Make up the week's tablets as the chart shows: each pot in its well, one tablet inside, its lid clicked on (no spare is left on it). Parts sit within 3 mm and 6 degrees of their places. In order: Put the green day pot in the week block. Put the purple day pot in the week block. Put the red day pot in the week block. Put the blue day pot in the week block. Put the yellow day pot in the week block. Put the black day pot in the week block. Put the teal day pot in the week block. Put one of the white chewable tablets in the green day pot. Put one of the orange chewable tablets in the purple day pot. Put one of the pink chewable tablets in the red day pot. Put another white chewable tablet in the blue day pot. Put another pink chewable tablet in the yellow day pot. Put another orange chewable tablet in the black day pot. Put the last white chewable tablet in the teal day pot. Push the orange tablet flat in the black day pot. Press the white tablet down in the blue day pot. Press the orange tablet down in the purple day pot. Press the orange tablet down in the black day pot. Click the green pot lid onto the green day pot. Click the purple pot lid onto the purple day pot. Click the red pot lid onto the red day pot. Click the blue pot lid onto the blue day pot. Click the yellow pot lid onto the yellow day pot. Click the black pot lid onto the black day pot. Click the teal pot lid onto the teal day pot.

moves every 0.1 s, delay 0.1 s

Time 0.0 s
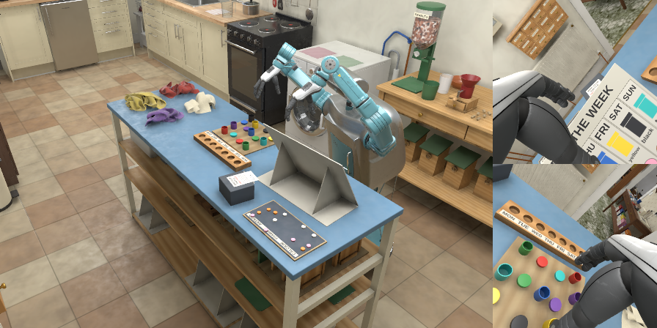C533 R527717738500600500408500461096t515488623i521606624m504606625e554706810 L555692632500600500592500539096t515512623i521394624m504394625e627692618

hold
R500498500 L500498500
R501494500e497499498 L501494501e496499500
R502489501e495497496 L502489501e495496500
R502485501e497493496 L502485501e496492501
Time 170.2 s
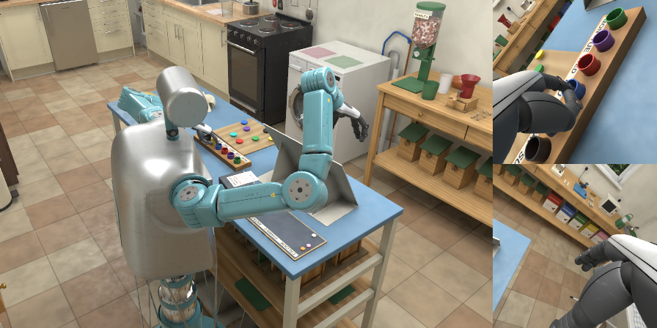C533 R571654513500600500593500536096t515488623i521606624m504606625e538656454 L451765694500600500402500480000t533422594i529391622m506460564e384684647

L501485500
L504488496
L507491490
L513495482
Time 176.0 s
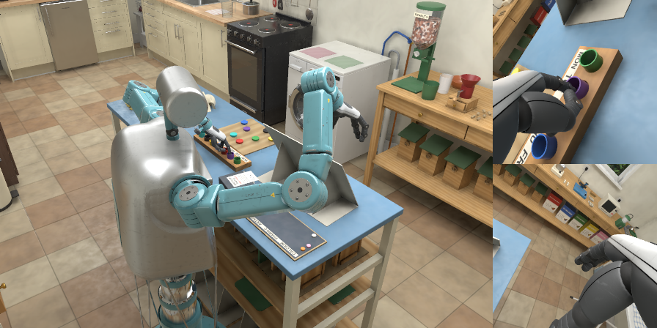C533 R571654513500600500593500536096t515488623i521606624m504606625e538656454 L466764675488599497403487481000t533422594i529390622m506460564e389679650

L504500494
L505500493
L505499494
L503498496
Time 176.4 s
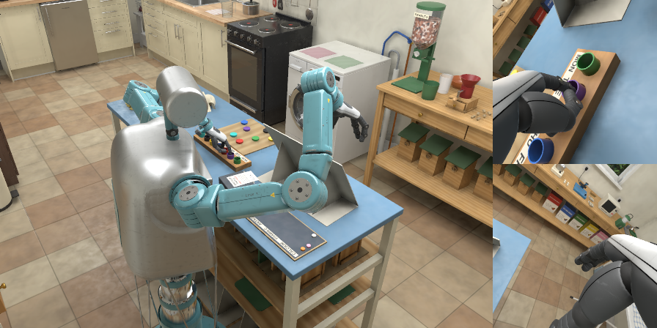C533 R571654513500600500593500536096t515488623i521606624m504606625e538656454 L467764673488599497403487481000t533422594i529390622m506460564e390679651

L501497498
L499498501
L498501503
L498505503
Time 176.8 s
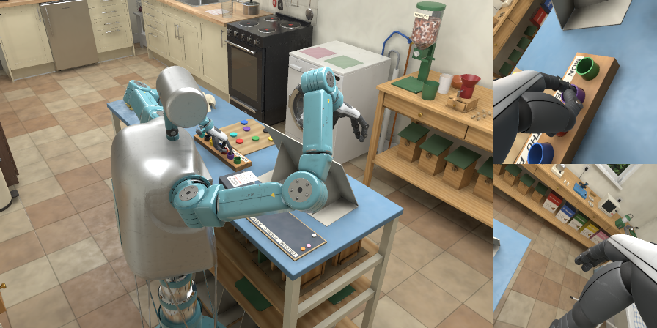C533 R571654513500600500593500536096t515488623i521606624m504606625e538656454 L468763672488599497403487481000t533422594i529390622m506460564e390679651

L500507501
L500506500
L500504500
L499502501
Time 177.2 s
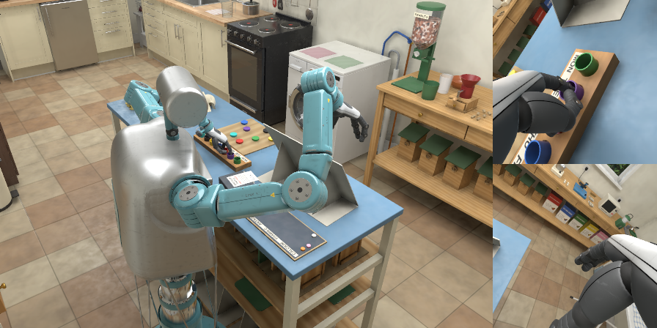C533 R571654513500600500593500536096t515488623i521606624m504606625e538656454 L467765673488599497403487481000t533422594i529390622m506460564e391679651

hold
L499500502
L499500502
Li500500499
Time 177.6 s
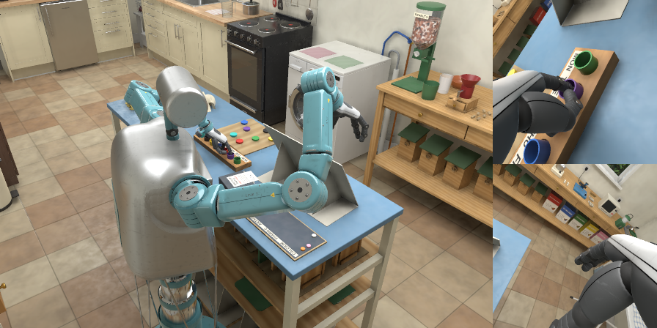C533 R571654513500600500593500536096t515488623i521606624m504606625e538656454 L467765674488599497403487481000t533422594i529390622m506460564e391679651

hold
hold
hold
L500500500i500500501
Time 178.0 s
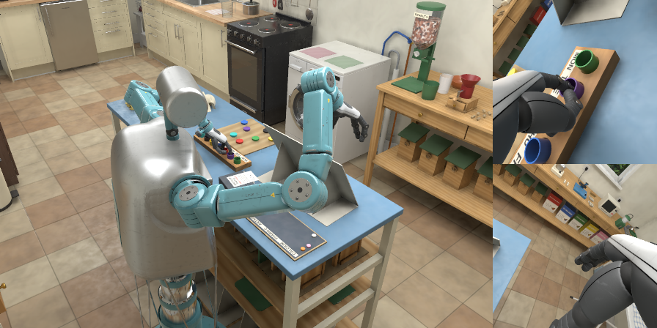C533 R571654513500600500593500536096t515488623i521606624m504606625e538656454 L467765674488599497403487481000t533422594i529390621m506460564e391679651

L500498500
L500496500
L500491500
L500487500500500499500
L498488500501500493500
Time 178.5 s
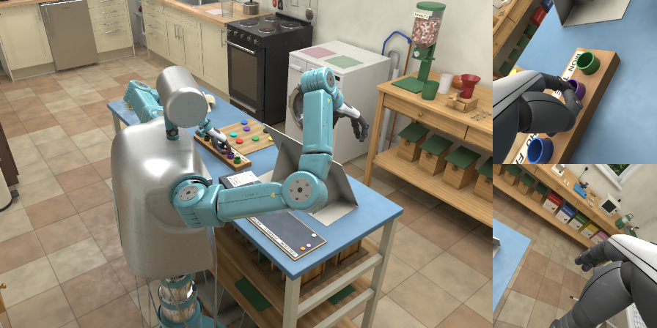C533 R571654513500600500593500536096t515488623i521606624m504606625e538656454 L467764674488599497403487481000t533422594i529390622m506460564e390679651

L497492499502500488500e481499489
L501494496502500491500
L507494491501500496500
L513496484
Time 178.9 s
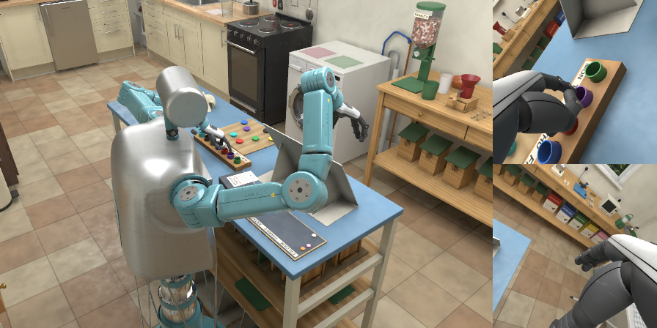C533 R570653513500600500593500536096t515488623i521606624m504606625e538656454 L467759673499600500402499480000t533422594i529390622m506460564e384678647

L517499479
L515503482
L510507487
L505506493
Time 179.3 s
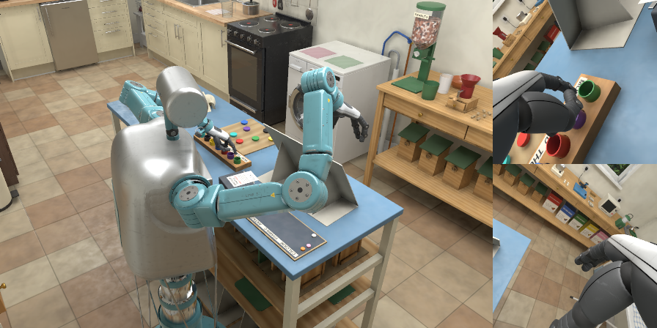C533 R571654513500600500593500536096t515488623i521606624m504606625e538656454 L473759666500600500402500481000t533422594i529390622m506460564e387678649

hold
hold
hold
L500506500
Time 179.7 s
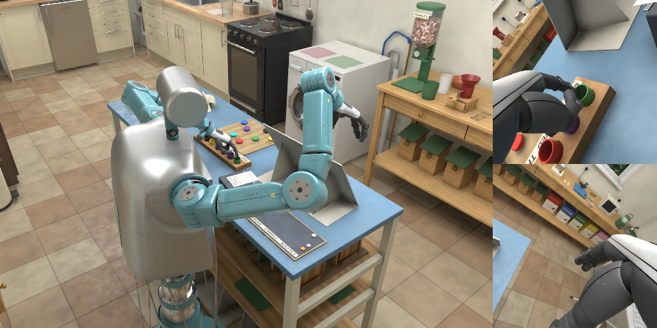C533 R571654513500600500593500536096t515488623i521606624m504606625e538656454 L474760664500600500402500481000t533422594i529390622m506460564e388679649

L499512500
L499515500
L500514501
L500510500
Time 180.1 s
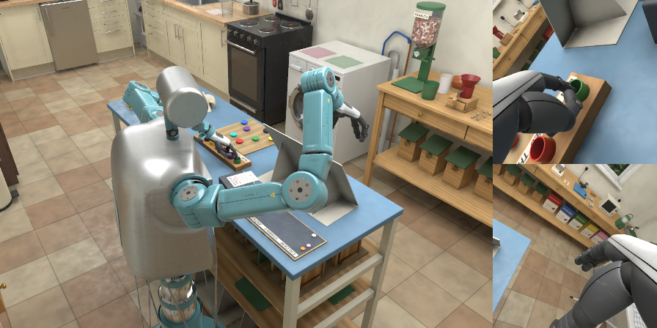C533 R571654513500600500593500536096t515488623i521606624m504606625e538656454 L474765664500600500402500481000t533422594i529390622m506460564e389679650

L500506499
hold
L500501498
L500500497
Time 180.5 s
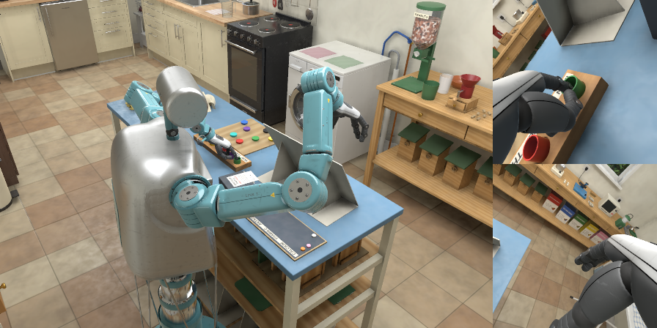C533 R571654513500600500593500536096t515488623i521606624m504606625e538656454 L474767664500600500402500481000t533422594i529390622m506460564e391680651

L500500497i500500499
hold
hold
hold
L500498500
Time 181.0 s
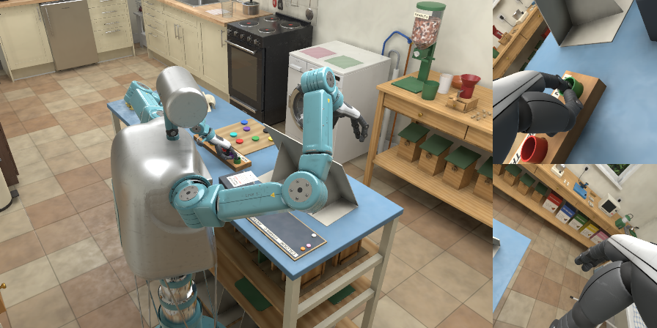C533 R571654513500600500593500536096t515488623i521606624m504606625e538656454 L474767663500600500402500481000t533422594i529390621m506460564e391680651

L500496500i500500501
L500491500
L500487500
L500484500
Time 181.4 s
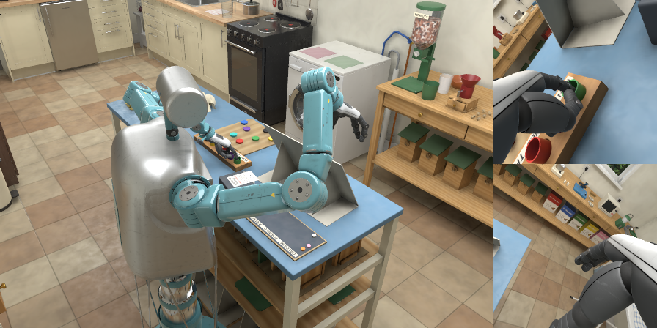C533 R571654513500600500593500536096t515488623i521606624m504606625e538656454 L474765663500600500402500481000t533422594i529390622m506460564e390679651

L501485500
L505488503
L510491508
L517489515
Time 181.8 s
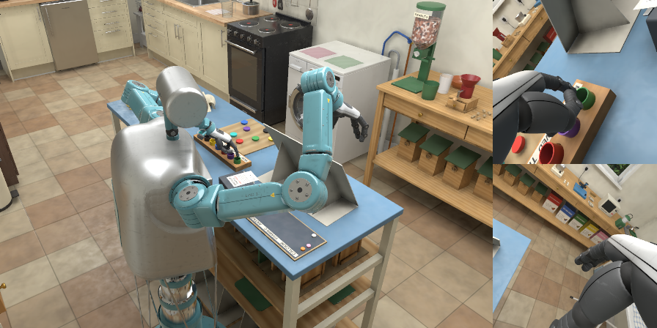C533 R570653513500600500593500536096t515488623i521606624m504606625e538656454 L476759664500600500402500481000t533422594i529390622m506460564e388678650

L524486519
L527485521
L526486520
L519490515
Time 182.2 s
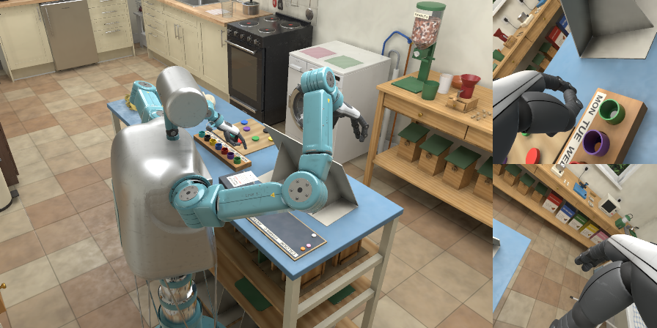C533 R571654513500600500593500536096t515488623i521606624m504606625e538656454 L485753672500600500402500481000t533422594i529390622m506460564e395680653

L512495510
L506498505
L502499502
hold
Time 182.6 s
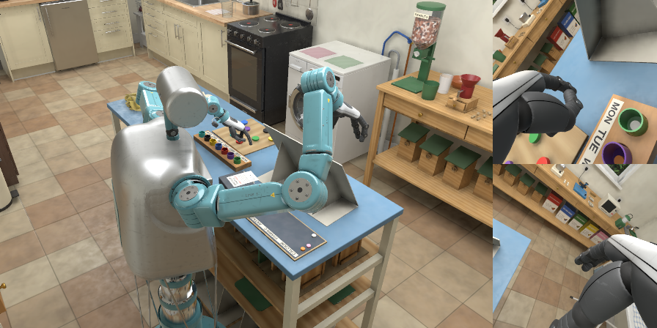C533 R571654513500600500593500536096t515488623i521606624m504606625e538656454 L490751676500600500402500481000t533422594i529390622m506460564e400681655

L500500500
L499501500
L493503500
L484505499
L473509498
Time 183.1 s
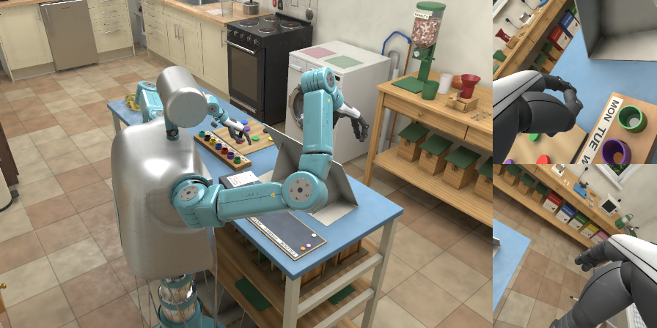C533 R571654513500600500593500536096t515488623i521606624m504606625e538656454 L488752676500600500402500481000t533422594i529390622m506460564e399681655

L465512498e474495489
L462514498e473497487
L463514498
L469513498
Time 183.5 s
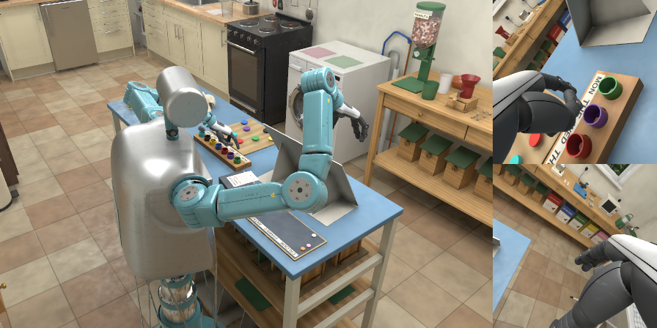C533 R571654513500600500593500536096t515488623i521606624m504606625e538656454 L473757675500600500402500481000t533422594i529390622m506460564e389679650

L478510498
L489505499
hold
hold
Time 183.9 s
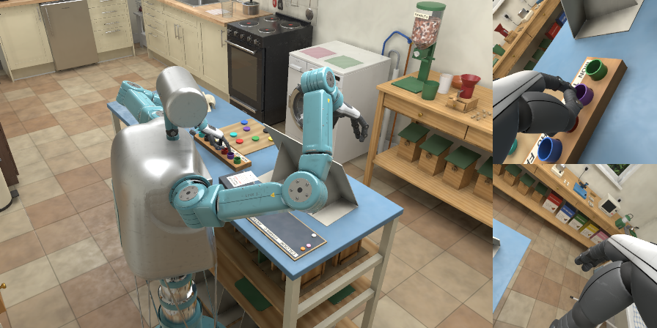C533 R571654513500600500593500536096t515488623i521606624m504606625e538656454 L466760674500600500402500481000t533422594i529390622m506460564e384678647

hold
L500506500
L500513501
L500516501
L500515500
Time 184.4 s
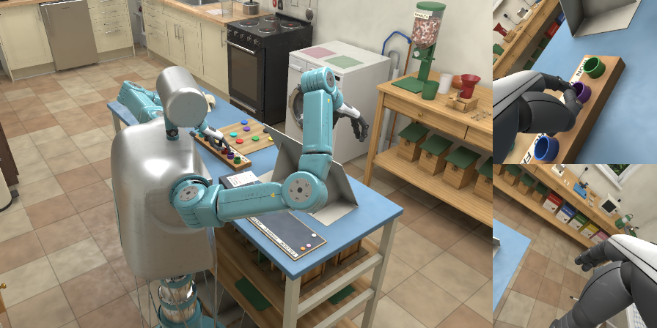C533 R571654513500600500593500536096t515488623i521606624m504606625e538656454 L466763674500600500402500481000t533422594i529390622m506460564e385678648

L500510499
L500505500
L501502500
L502501499
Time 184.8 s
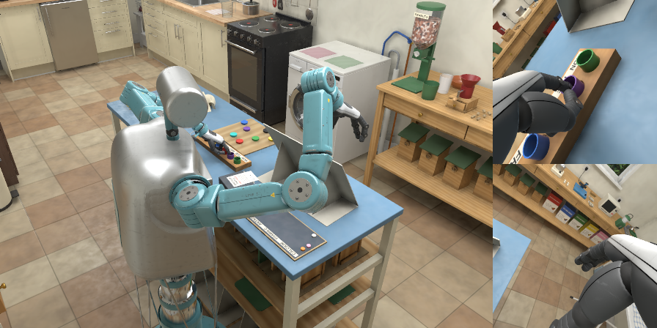C533 R571654513500600500593500536096t515488623i521606624m504606625e538656454 L466767674500600500402500481000t533422594i529390622m506460564e387679649

L502501498i500500499
L502500498
L502500499
Li499500500
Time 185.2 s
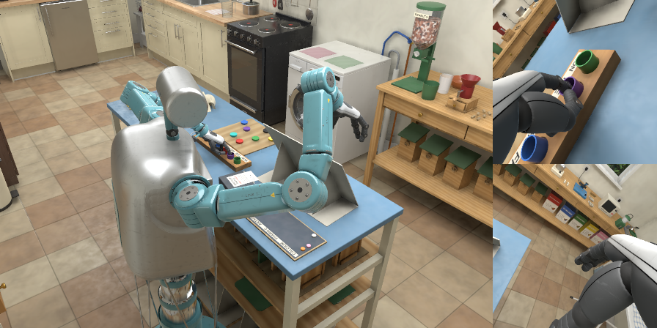C533 R571654513500600500593500536096t515488623i521606624m504606625e538656454 L466768674500600500402500480000t533422594i529390621m506460564e387679649

hold
Li500501501
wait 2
L500498500
L500496500i500500501
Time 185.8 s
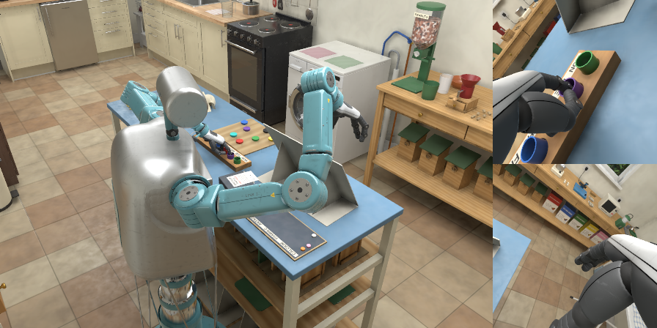C533 R571654513500600500593500536096t515488623i521606624m504606625e538656454 L467768674500600500402500481000t533422594i529391621m506460564e388679649

L500491500i500499500
L500487500
L500485500
L499485501
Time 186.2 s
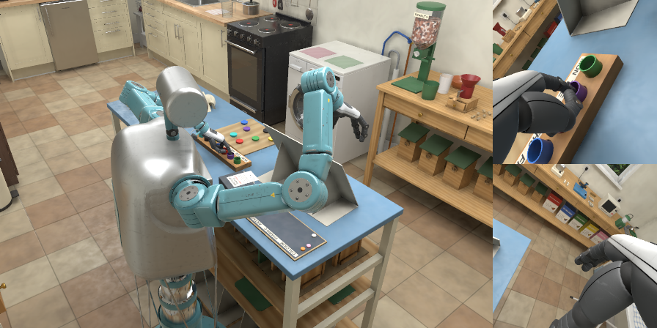C533 R571654513500600500593500536096t515488623i521606624m504606625e538656454 L467764674500600500402500481000t533422594i529390622m506460564e386678648

L495488507
L489493515
L482496526
L476498534
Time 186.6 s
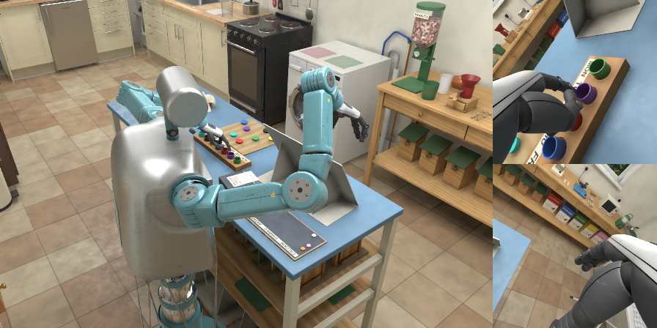C533 R571654513500600500593500536096t515488623i521606624m504606625e538656454 L464759677500600500402500481000t533422594i529390622m506460564e383677647

L472499539e495512497
L471499541
L471500541
L472501540
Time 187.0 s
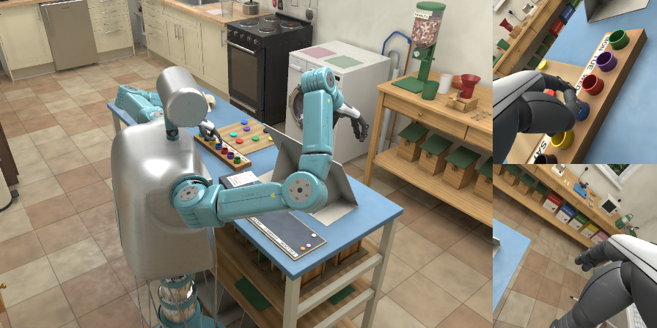C533 R571654513500600500593500536096t515488623i521606624m504606625e538656454 L453758692501600500402500480000t533422594i529390622m506460564e382681645

L472502540
L473503539
L478505531
L484506522
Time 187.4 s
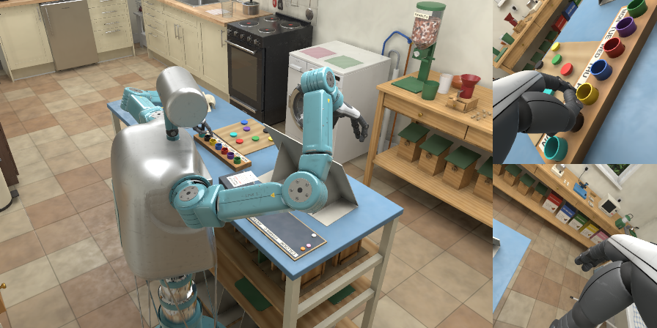C533 R571653513500600500593500536096t515488623i521606624m504606625e538656454 L441759709501600499402501481000t533422594i529390622m506460564e387685649

L491504512
hold
hold
hold
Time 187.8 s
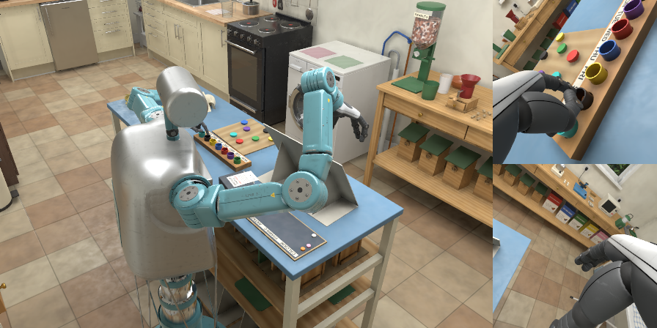C533 R571654513500600500593500536096t515488623i521606624m504606625e538656454 L436760715501600500402500481000t533422594i529390622m506460564e392686652

L501506500
L501512500
L501515500
L500514500
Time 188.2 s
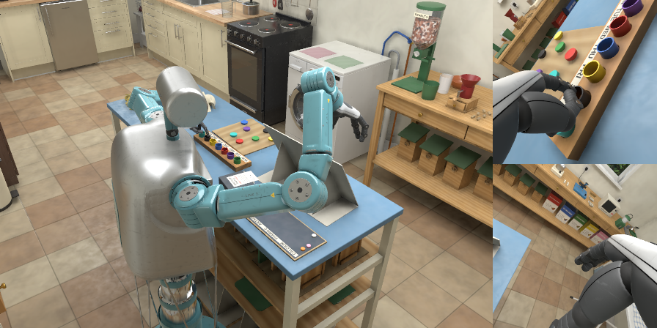C533 R571654513500600500593500536096t515488623i521606624m504606625e538656454 L437763715500600500402500481000t533422594i529390622m506460564e393686652

L500510500
L500506500
L499502501
L497501501
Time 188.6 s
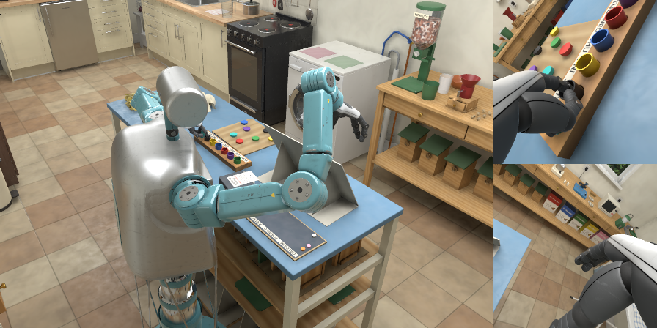C533 R571654513500600500593500536096t515488623i521606624m504606625e538656454 L437767715500600500402500481000t533422594i529390622m506460564e396687653

L496501500
L497500500
L498500500
hold
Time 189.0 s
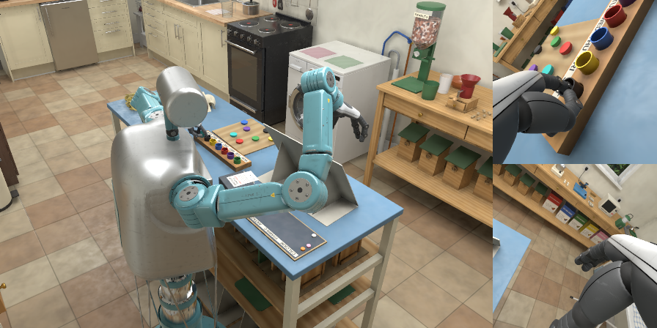C533 R571654513500600500593500536096t515488623i521606624m504606625e538656454 L436767715500600500402500481000t533422594i529389621m506460564e396687653

hold
hold
L500498500
L500496500i500500499
L500491500i500501500
